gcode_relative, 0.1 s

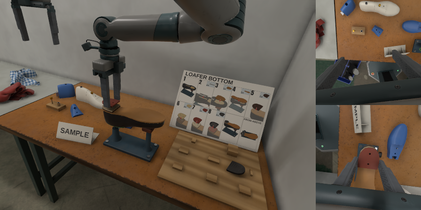R 444 -168 199, 1 0 -100, 98 -21 1, 56. L 547 180 376, 0 0 -100, 0 -100 0, 128. Base. Camera -114 -413 521, 87 10 -48, 16 -98 9

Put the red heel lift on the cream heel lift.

T1 G91 G1 X0.0 Y0.0 Z-1.0 A0.0 B0.1 C0.5 S50.0
